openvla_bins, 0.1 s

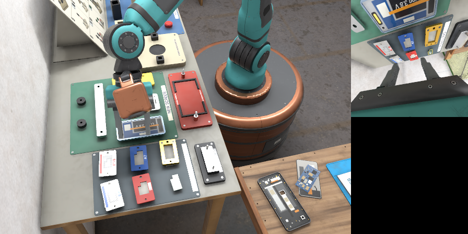R -105 37 824, 8 96 28, 99 -10 8, 58. Camera 772, 0 -62 -78

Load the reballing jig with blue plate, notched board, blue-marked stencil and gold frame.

128 136 134 128 128 128 134
